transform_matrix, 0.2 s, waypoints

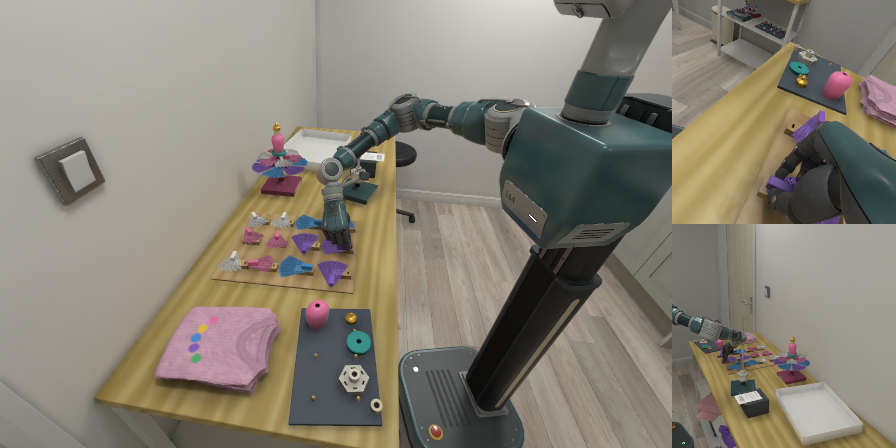R 413 -213 37, -28 7 -96, 20 98 1, 3, tips 16 34 125, 16 59 126, 6 44 73, -10 40 65, -21 39 59. Base. Camera 534 480 634, -9 -80 -60, -99 10 2
matrix: -0.938 0.198 -0.284 0.413 0.186 0.980 0.068 -0.213 0.292 0.011 -0.956 0.037; gripper: 0.003; thumb: 0.016 0.034 0.125; index: 0.016 0.059 0.126; middle: 0.006 0.044 0.073; ring: -0.010 0.040 0.065; little: -0.021 0.039 0.059
base: 0.000 0.000 0.000

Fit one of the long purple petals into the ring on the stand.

matrix: -0.937 0.206 -0.281 0.415 0.195 0.978 0.069 -0.217 0.289 0.010 -0.957 0.055; gripper: 0.000; thumb: 0.015 0.040 0.123; index: 0.017 0.052 0.123; middle: 0.006 0.044 0.070; ring: -0.010 0.040 0.062; little: -0.020 0.040 0.056
